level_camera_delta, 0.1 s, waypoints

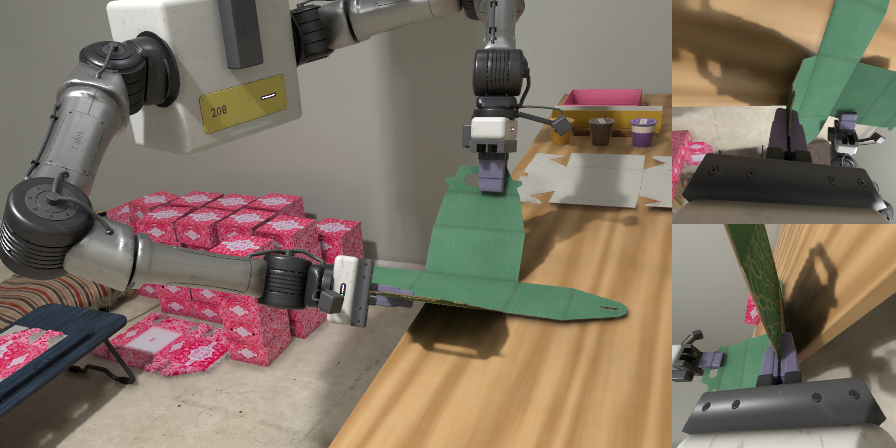R 50 472 860, 97 18 -14, -22 85 -47, 1. L 211 377 1035, -12 96 -25, -41 -28 -87, 1. Base. Camera 1282, -4 38 93, 99 10 0

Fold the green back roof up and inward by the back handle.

R504494509465500517499 L472488446529501486499 B500500500
